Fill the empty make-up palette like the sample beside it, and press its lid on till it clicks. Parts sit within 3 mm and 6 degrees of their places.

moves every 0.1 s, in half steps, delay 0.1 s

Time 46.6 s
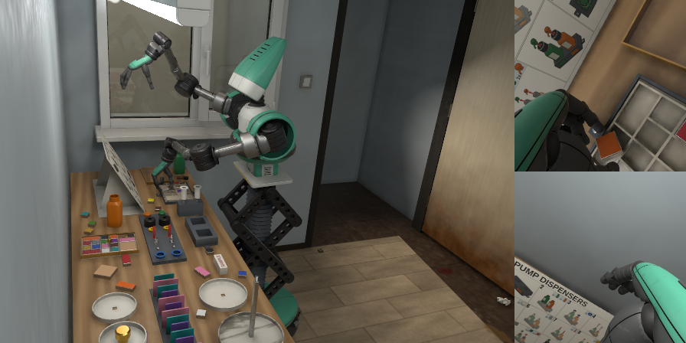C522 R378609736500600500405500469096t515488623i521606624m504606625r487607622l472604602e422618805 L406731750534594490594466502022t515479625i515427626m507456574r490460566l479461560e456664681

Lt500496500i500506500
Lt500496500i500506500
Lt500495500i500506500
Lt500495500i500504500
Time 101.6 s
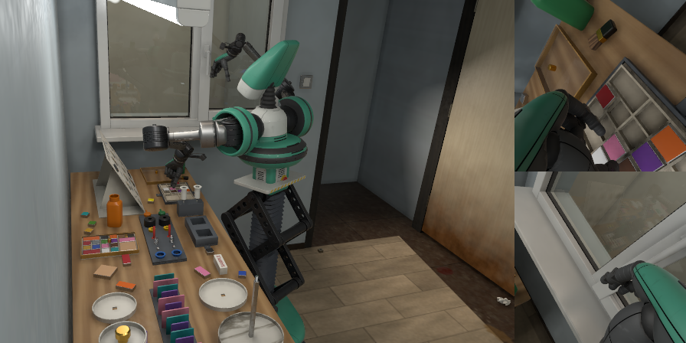C522 R460609834500600500424500565096t515488623i521606624m504606625r487607622l472604602e542617831 L414727758480594471533479408027t515483624i515426626m506456566r490458559l478459553e409645672

L494402499502502499500m500500506r500500504l500501503e498454475
L486378497504502499500m500500506r500500503l500500503e501448466
L479364495504504499500r500500502l500500502e506450462
L469356494r500500502e507450457
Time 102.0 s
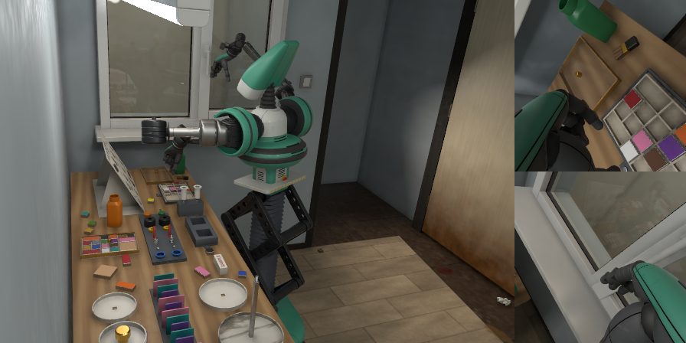C522 R460609834500600500424500565096t515488623i521606624m504606625r487607622l472604602e542618831 L411704757480594474531482407031t515485624i515421626m506456573r490459563l478460557e409635666

L460358491503504498500m500500501r500500502e510452462
L446364488503502498500l501500501
L435370486503502498500r500501501
L423378482503502498500
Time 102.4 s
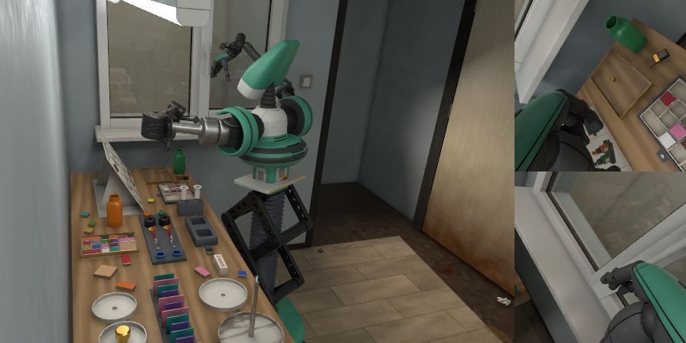C522 R460609834500600501424500565096t515488623i521606624m504606625r487607622l472604602e542617831 L402677755480595478529484406031t515485624i515421626m506456574r490459565l478460559e411627658

L409386476503504498500r500501501l500501501
L399398472503504498500
L389410464504504499500
L383426455504502499500e506486491
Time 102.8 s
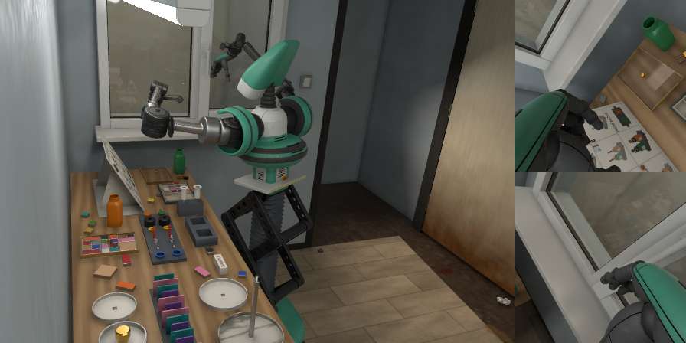C522 R460609834500600501424500565096t515488623i521606624m504606625r487607622l472604602e542617831 L382656750481596481526486405031t515485624i515421626m506456574r490460566l478461560e412624655

L378440444504502499500l501500500e504488495
L381454431504504499500e503496493
L387466417504504499500e505500487
L402484397504504499500
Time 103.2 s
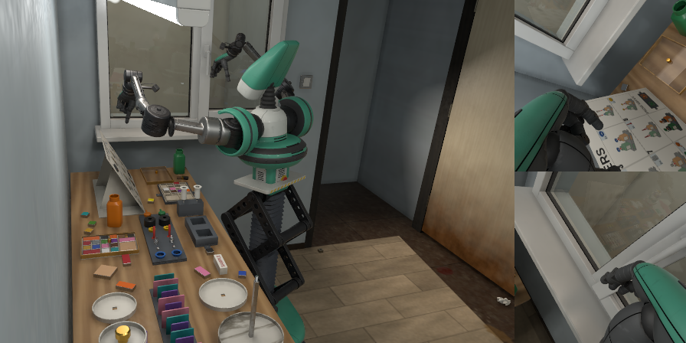C522 R460609834500600500424500565096t515488623i521606624m504606625r487607622l472604602e542617831 L359646737482597484524489404031t515485624i515421626m506456574r490460566l479461560e413623654

L418498382504502499500
L441514369504504499500
L461526363504504499500
L478540360503504498500
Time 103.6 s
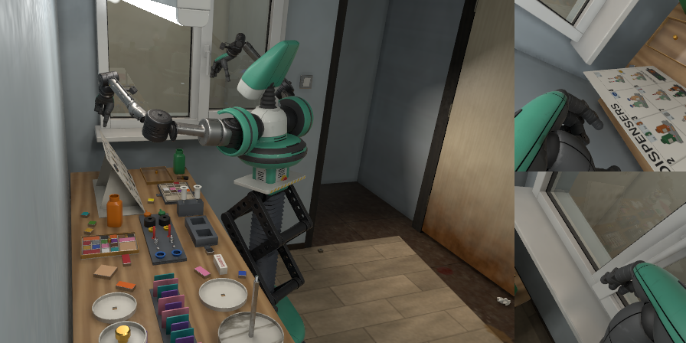C522 R460609834500600500424500565096t515488623i521606624m504606625r487607622l472604602e542618831 L345648712482598488522492403031t515485624i515421626m506456574r490460566l479461560e416627644

L491550364503502498500
L501566372503502498500
L509580381503502498500
L511596391503504498500
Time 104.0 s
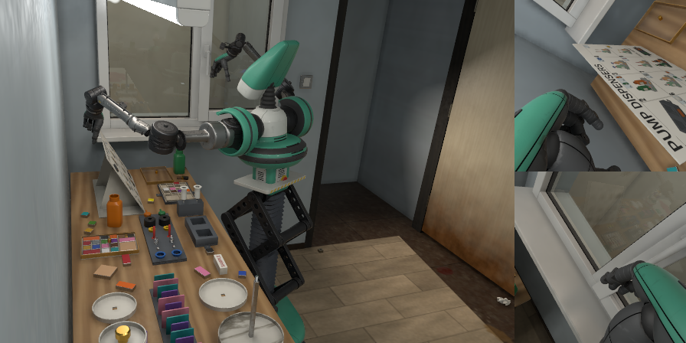C522 R460609834500600500424500565096t515488623i521606624m504606625r487607622l472604602e542618831 L344661686483598491520494402031t515485624i515421626m506456574r490460566l479461560e425633630

L512608403503504498500
L513620419505504497500
L512628432505502497500
L509634448506502498500
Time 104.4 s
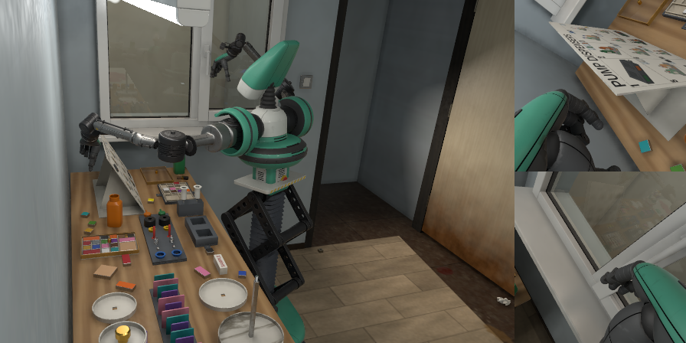C522 R460609834500600500424500565096t515488623i521606624m504606625r487607622l472604602e542618831 L346684669485599494517497402031t515485624i515421626m506456574r490460566l479461560e433636622

L507636459504502499500
L504628473503502498500
L503610483503502498500
L502584492
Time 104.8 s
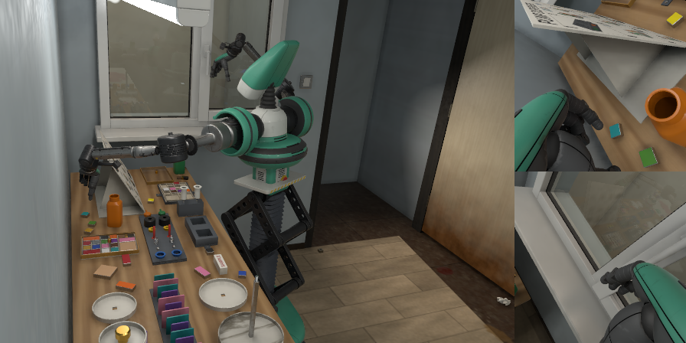C522 R460609834500600501424500565096t515488623i521606624m504606625r487607622l472604602e542617831 L347709663486599497516499401031t515485624i515421626m506456574r490460566l479461560e432637623

L501562494501502502500
L500540500
L501524502
L500510500
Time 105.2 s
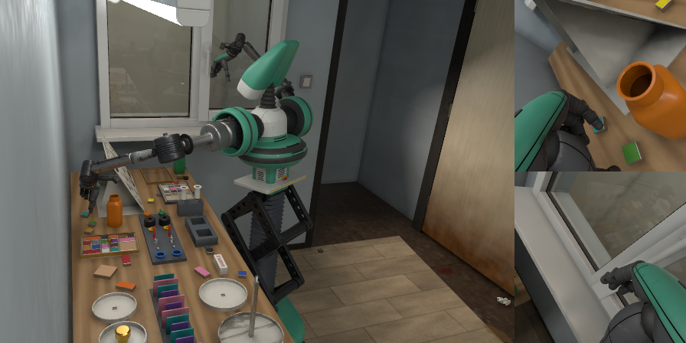C522 R460609834500600501424500565096t515488623i521606624m504606625r487607622l472604602e542617831 L347719662486599498515500401031t515485624i515421626m506456574r490460566l479461560e429639625

L502502499502500499500
hold
hold
hold
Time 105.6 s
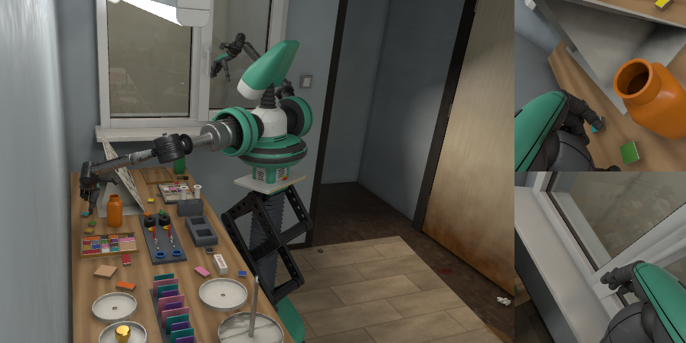C522 R460609834500600501424500565096t515488623i521606624m504606625r487607622l472604602e542617831 L347720662486599498515500401031t515485624i515421626m506456574r490460566l479461560e429639626

L500512500500504500500
L499526498500508500500
L498540497499516498500
L496540498499524498500
L497534499500522500500
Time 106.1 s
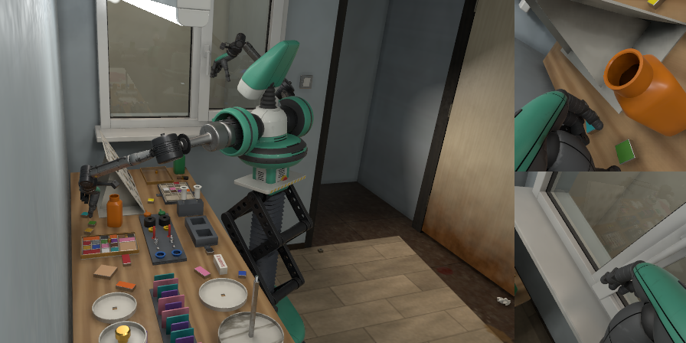C522 R460609834500600501424500565096t515488623i521606624m504606625r487607622l472604602e542617831 L347725662487599499507500400031t515485624i515421626m506456574r490460566l479461560e425641631

L499522498
L501512497498504501500
hold
hold
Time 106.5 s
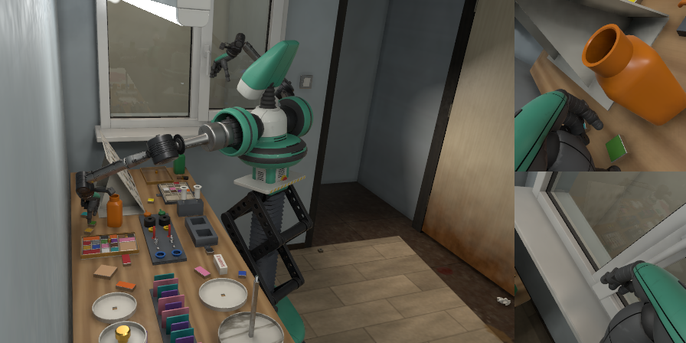C522 R460609834500600501424500565096t515488623i521606624m504606625r487607622l472604602e542617831 L347729662486599500499499400031t515485624i515421626m506456574r490460566l479461560e423643634

hold
hold
L500512500t500495500i500506500
L499522503503500501500
L501528504t500495500i500506500
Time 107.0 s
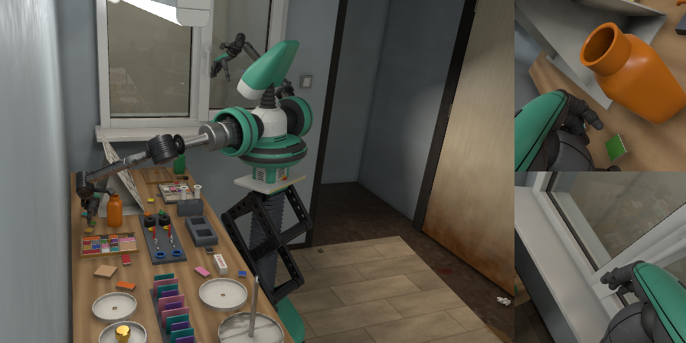C522 R460609834500600501424500565096t515488623i521606624m504606625r487607622l472604602e542617831 L347731661486599499499499400028t515483624i515424626m506456574r490460566l479461560e422644635

L499524503t500496500i500507500
L501516502t500496500i500507500
Lt499496500i499507499
Lt500496500i500507500
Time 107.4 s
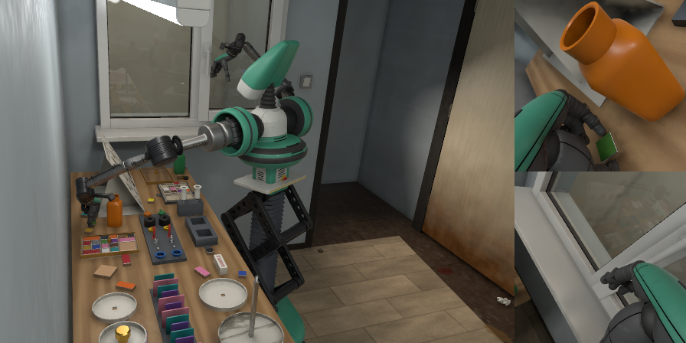C522 R460609834500600501424500565096t515488623i521606624m504606625r487607622l472604602e542617831 L347735662486599501499500400018t515478625i516432626m506456574r490460566l479461560e421646636

Lt500495500i500506500
Lt500498500i500503500
Lt500495499i500505498r500500499
Lt500491498i501509497m500500497r500500497l500500498
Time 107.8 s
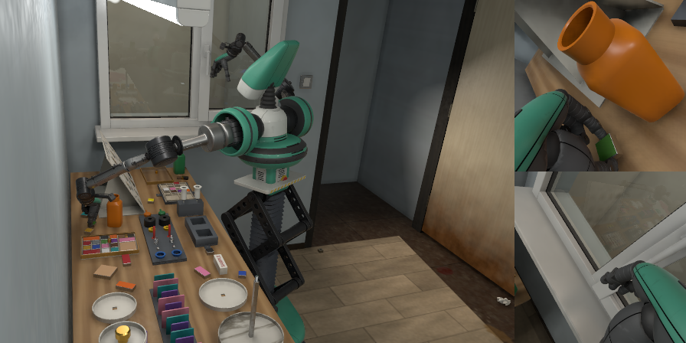C522 R460609834500600501424500565096t515488623i521606624m504606625r487607622l472604602e542617831 L347735662486599501499500400015t515476625i515436626m506456574r490460566l479461560e421646636

Lt501487497i502512496
Lt501488497m500500497r500500497l501500497
Lt501487497i502512496m500500497r500500497
Lm500500497l501499497
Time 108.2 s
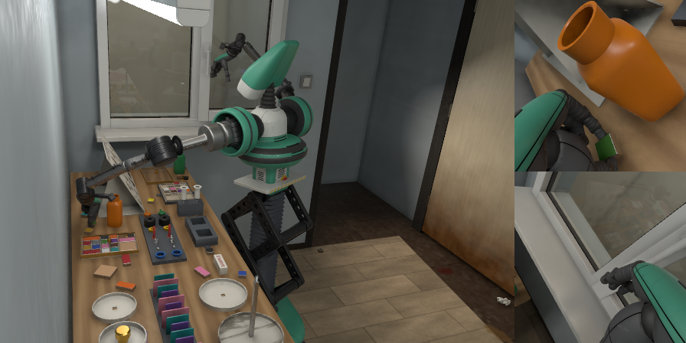C522 R460609834500600501424500565096t515488623i521606624m504606625r487607622l472604602e542617831 L347735662486599501499500400013t515475624i515437625m506456570r490460562l479461556e421646636

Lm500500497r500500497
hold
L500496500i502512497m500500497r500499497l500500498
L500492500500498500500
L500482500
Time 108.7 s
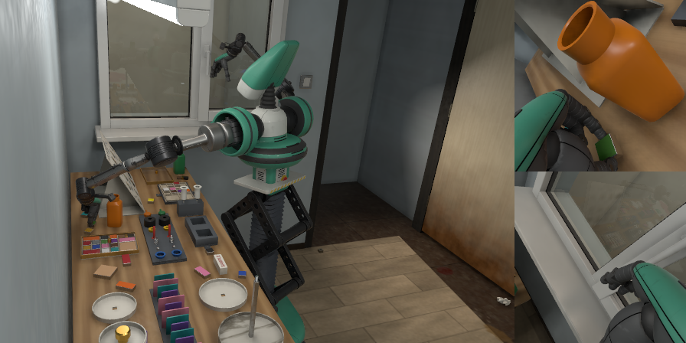C522 R460609834500600501424500565096t515488623i521606624m504606625r487607622l472604602e542617831 L347735662486599501499500400013t515475624i516437625m507456567r490460559l479460553e421645636

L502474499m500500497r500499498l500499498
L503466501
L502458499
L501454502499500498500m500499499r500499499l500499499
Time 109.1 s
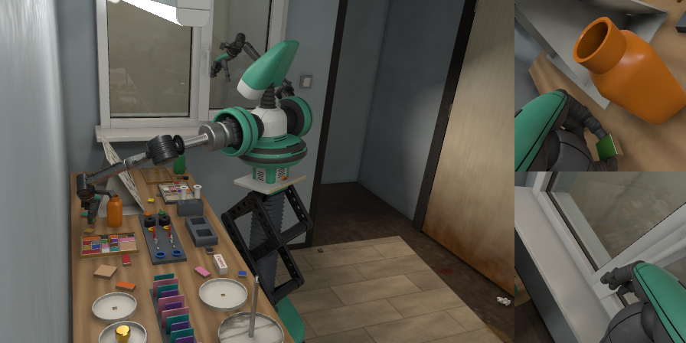C522 R460609834500600501424500565096t515488623i521606624m504606625r487607622l472604602e542617831 L347729662486599500500500400007t515471624i516442625m507456563r490459557l478459551e424643632

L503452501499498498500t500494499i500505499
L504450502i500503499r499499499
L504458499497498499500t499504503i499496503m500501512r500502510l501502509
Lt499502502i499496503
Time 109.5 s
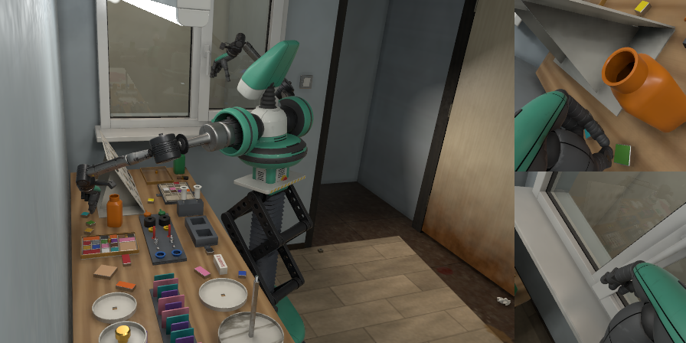C522 R460609834500600500424500565096t515488623i521606624m504606625r487607622l472604602e542617831 L347720662486599500501500400000t516462622i517449623m507455563r490458556l478458551e427639628

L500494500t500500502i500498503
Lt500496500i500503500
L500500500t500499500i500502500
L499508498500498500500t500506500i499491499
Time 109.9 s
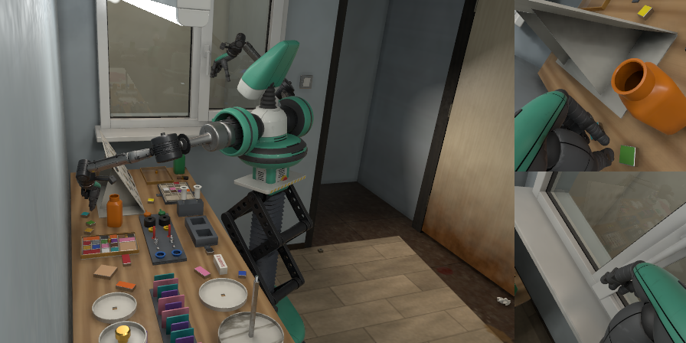C522 R460609834500600501424500565096t515488623i521606624m504606625r487607622l472604602e542617831 L347718662487599499501499400000t515463624i516447626m507456575r490460566l479461560e427639628

L495518496500496500500t500512500i498483500
L492520498499484496500t500516500i499479500
L492516498502470492500t500517500i499482500
L493512500502458489500
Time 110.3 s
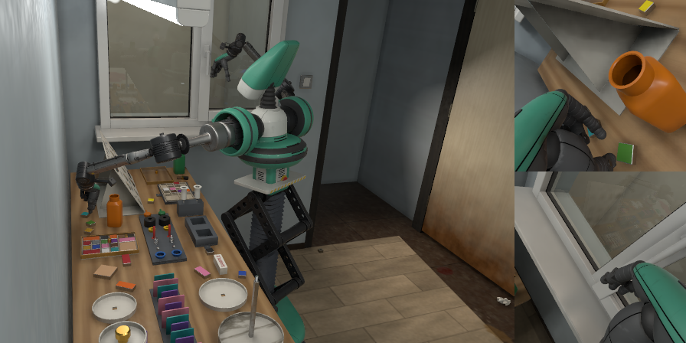C522 R460609834500600501424500565096t515488623i521606624m504606625r487607622l472604602e542617831 L346721662489599498508499400018t515476624i515429626m507456575r490460566l479461560e426640629

L494512499503450486500
L494512499504446485500
L496514498507444486500
L496514498508444487500
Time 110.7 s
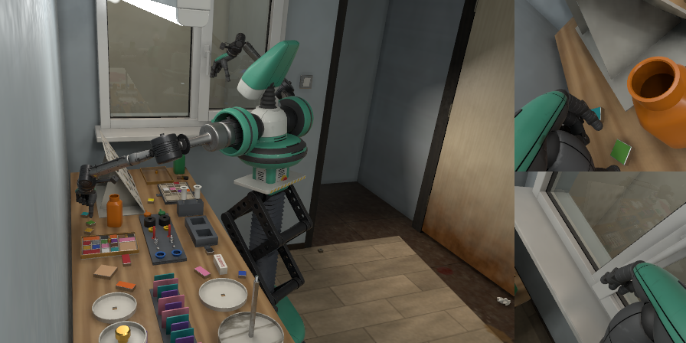C522 R460609834500600501424500565096t515488623i521606624m504606625r487607622l472604602e542617831 L346724662499600499541499409031t515485624i515422626m507456575r490460566l479461560e428640627

L498514497508444487500
L499514498509448489500
L499512498509454492500
L499508498508464494500
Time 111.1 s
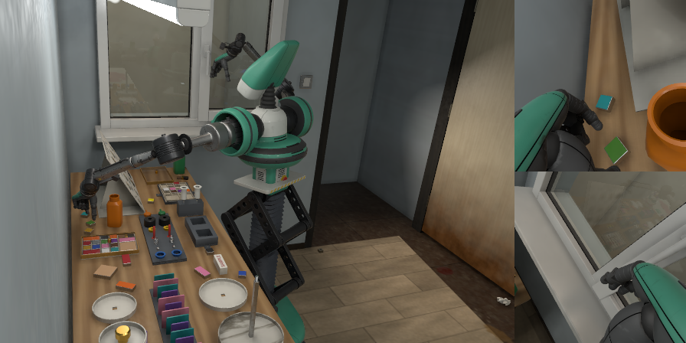C522 R460609834500600501424500565096t515488623i521606624m504606625r487607622l472604602e542617831 L345727661507600506571500430031t515485624i515422626m507456575r490460566l479461560e430639625

L499506498507474496500
L501508497503484498500
L500510500
L500508500
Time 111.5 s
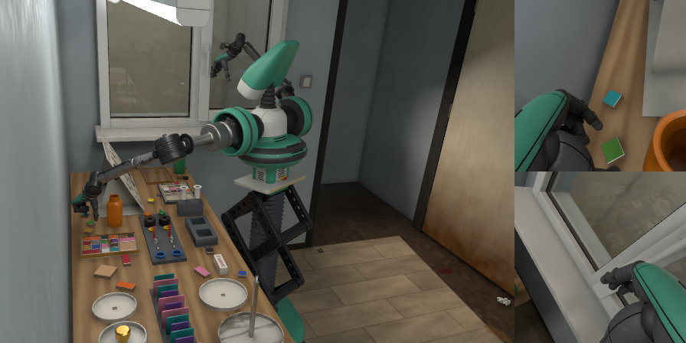C522 R460609834500600501424500565096t515488623i521606624m504606625r487607622l472604602e542617831 L345728661508599511582500443031t515485624i515422626m507456575r490460566l479461560e430639625

hold
hold
hold
L498512501t500495500i500505500
L498524501t500494500i500506500
